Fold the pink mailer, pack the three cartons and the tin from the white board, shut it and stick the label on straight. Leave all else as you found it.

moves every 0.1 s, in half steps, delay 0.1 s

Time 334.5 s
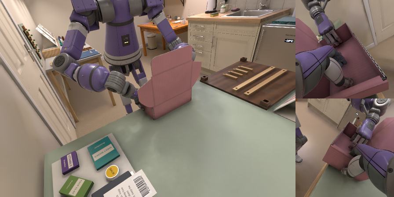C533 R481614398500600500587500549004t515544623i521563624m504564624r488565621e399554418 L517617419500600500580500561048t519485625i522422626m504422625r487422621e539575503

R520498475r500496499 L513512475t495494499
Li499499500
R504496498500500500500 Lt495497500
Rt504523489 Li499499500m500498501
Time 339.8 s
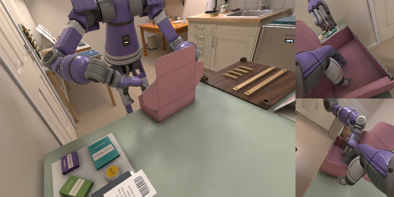C533 R476592392513599506591486538046t515516624i521578626m504577626r487578621e389548417 L520611413500600500578500562046t515483624i521423625m504423625r487422621e540573498

R493488505497520508500 L500396500
L505402502
L519418516495494504500
L537444532491490510500
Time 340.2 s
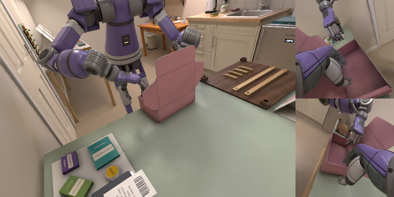C533 R475590393508600502596491527046t515516624i521578626m504577626r487578621e384545418 L521590414500600499578500562046t515484624i521423625m504423625r487422621e543569495

L559474554486484514500
L575494566483478518500e513516605
L583506574482476518500e502516616
L583506576480476519500e495512614
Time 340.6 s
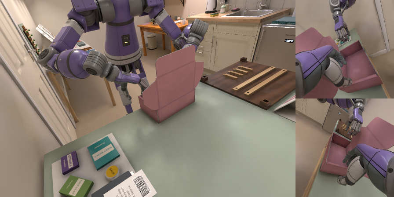C533 R475589393509600502596491527046t515516624i521578626m504577626r487578621e384545418 L533585425490599488568516571046t515484624i521423625m504423625r487422621e548570508

L583506574480478519500e489508604
L576506568483478518500e482504587
L545506540490486508500
L517504515
